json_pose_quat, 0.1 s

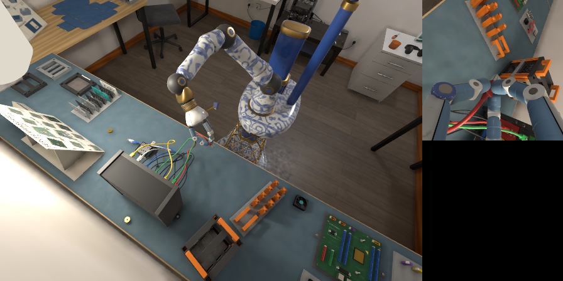R 524 -121 283, 25 69 -67, 93 2 37, 6, tips 0 -12 144, 6 3 142, -12 9 145. Base. Camera 910 26 953, -49 -18 -85, -44 89 7
{"arm": {"position": [0.524, -0.121, 0.283], "rotation": [0.136, -0.586, -0.702, -0.380], "gripper": 0.006, "thumb": [0.000, -0.012, 0.144], "index": [0.006, 0.003, 0.142], "middle": [-0.012, 0.009, 0.145]}, "base": [0.000, 0.000, 0.000]}

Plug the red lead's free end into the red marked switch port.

{"arm": {"position": [0.539, -0.141, 0.309], "rotation": [0.102, -0.654, -0.637, -0.395], "gripper": 0.000, "thumb": [0.000, -0.003, 0.139], "index": [0.003, 0.001, 0.140], "middle": [0.001, -0.002, 0.137]}}
